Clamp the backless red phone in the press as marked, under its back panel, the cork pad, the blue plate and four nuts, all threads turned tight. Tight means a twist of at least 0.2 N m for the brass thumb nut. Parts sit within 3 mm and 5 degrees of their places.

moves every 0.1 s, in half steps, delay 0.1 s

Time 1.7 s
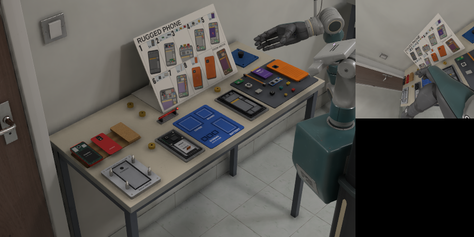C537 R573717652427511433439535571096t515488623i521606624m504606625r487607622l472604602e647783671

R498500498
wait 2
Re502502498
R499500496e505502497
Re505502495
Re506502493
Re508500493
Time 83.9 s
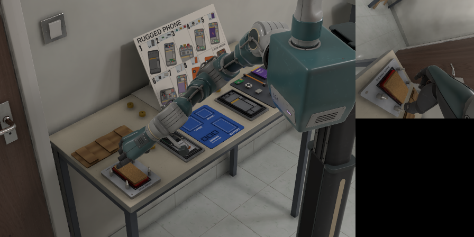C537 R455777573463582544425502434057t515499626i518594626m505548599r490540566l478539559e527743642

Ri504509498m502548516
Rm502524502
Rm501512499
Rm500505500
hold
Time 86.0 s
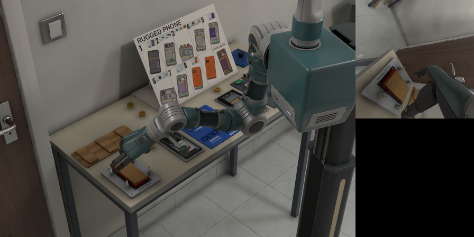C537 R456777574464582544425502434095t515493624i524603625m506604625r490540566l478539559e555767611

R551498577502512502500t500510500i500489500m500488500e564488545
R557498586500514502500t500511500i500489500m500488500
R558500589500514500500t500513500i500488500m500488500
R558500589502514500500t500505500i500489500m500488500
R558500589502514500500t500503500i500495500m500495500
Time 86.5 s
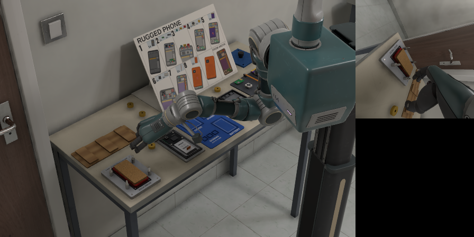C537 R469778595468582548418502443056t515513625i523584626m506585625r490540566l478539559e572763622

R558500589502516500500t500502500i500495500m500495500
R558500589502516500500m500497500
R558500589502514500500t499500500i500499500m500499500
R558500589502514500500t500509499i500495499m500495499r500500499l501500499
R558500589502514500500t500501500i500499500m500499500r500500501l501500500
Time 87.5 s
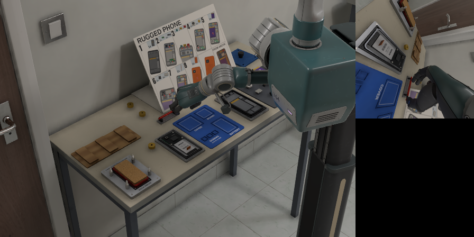C537 R500778644482581556406502467041t515519625i523575625m506575625r490540567l479539559e613738634

R556502588502514500500
R556502588502516500500
R556500588502516500500
R556500588502514500500
R556500588502514500500e521464498
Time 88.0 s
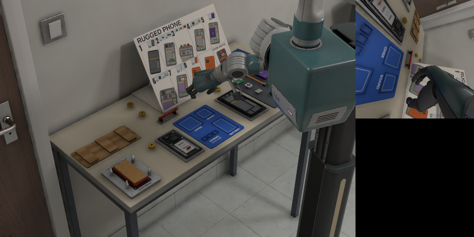C537 R516779668489580558402501480041t515519625i523575625m506575625r490540567l479539559e625724635

R556500588502514500500e515486487
R556500588502514500500e510500484
R556500588502514500500e507502489
R554500588500516500500e500502498
R556500588500516498500e497500503
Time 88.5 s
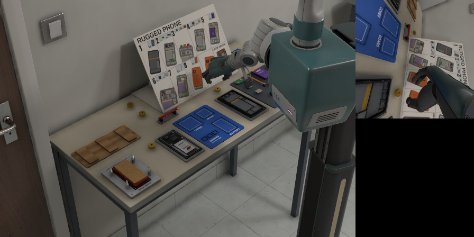C537 R532779693496580560400501493041t515519625i523575625m506575625r490540567l479539559e629718633

R556500588502514498500e494500509
R556500588502514500500e493500513
R554500588502514500500e488504516
R554500588502514500500e479522512
R554500588502516500500e470542508
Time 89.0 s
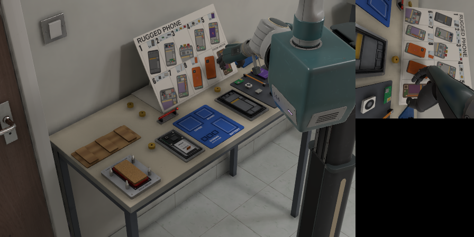C537 R547779718504580560400501506041t515519625i523575625m506575625r490540567l479539559e628718635

R554500590502516498500e461552510
R542500587502514498500e449552519
R527500580500514500500e441548528
R508498567500512500500e440540532
R492498556502510498500e442530532
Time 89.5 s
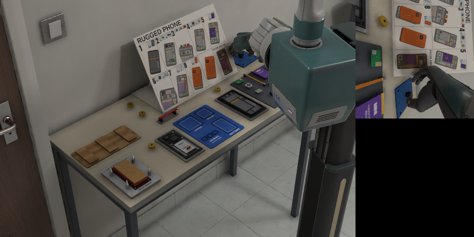C537 R560780743512580559402500521041t515519625i523575625m506575625r490540567l479539559e614732640

R486498536502508498500e455518527
R485498519
R492498508
R493498503502502500500
R496498499
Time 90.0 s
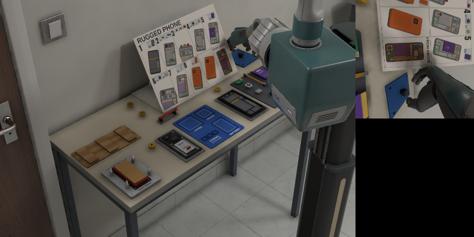C537 R558780751515580559403500525041t515519625i523575625m506575625r490540567l479539559e608734644

hold
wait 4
R497500497
hold
R497498495
hold
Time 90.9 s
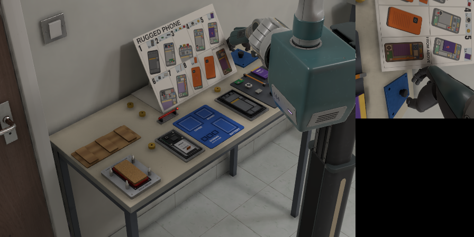C537 R557780751515579559403500526041t515519625i523575625m506575625r490540567l479539559e608734644

hold
R500508508500500498500
R503522521
R505534534
R504542538
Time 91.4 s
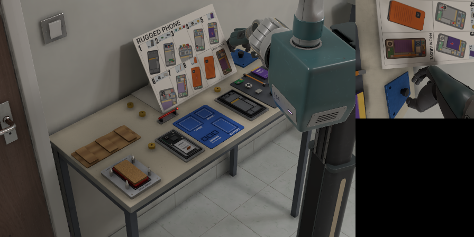C537 R558783755516579559403500526041t515519625i523575625m506575625r490540567l479539559e606734646

R504540530
R502534517500502500500
R501522506
R500510500
R500504498
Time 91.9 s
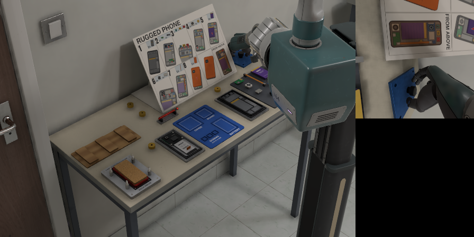C537 R558792761516579559404500527041t515519625i523575625m506575625r490540567l479539559e597735651

hold
R500504498i501501501
hold
R501504496498500498500
hold
hold
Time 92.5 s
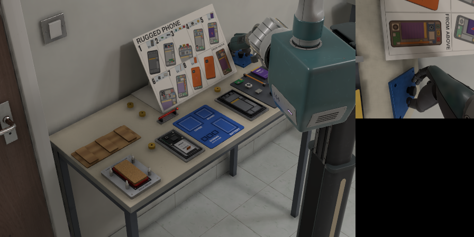C537 R558792761516579559404500526041t515519625i523574625m506575625r490540567l479539559e597735651

R505508497i502502501
R507510497
Ri502502500
hold
hold
